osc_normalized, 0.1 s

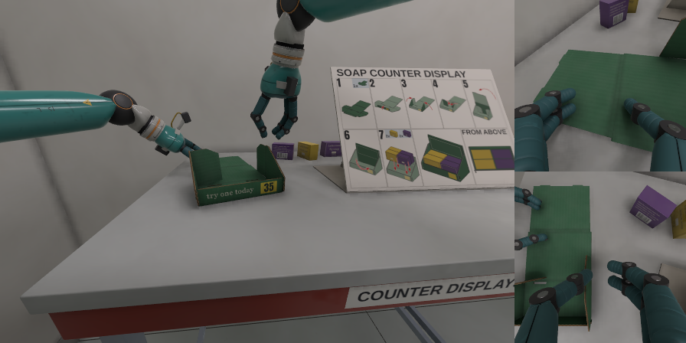R 636 29 115, 35 18 -92, 50 -87 2, 19, tips 0 -19 145, 12 18 146, -12 18 146. L 674 224 22, 53 -56 -63, -78 -62 -10, 66, tips 0 41 146, 12 -41 146, -12 -41 146. Base. Head 7 19. Camera 193 11 159, 94 11 -32, 12 -99 0

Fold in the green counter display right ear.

[0.045, -0.037, -0.091, 0.000, 0.000, 0.000, 0.69, 0.000, 0.000, 0.000, 0.000, 0.000, 0.000, 0.000, 0.000, 0.000, 0.000, 0.000, 0.000, 0.000, 0.000, 0.000, -0.09, 0.000, 0.008, 0.002, 0.000, 0.000, 0.000, 0.000, 0.000, 0.000, 0.000, 0.000, 0.000, 0.000, 0.000]
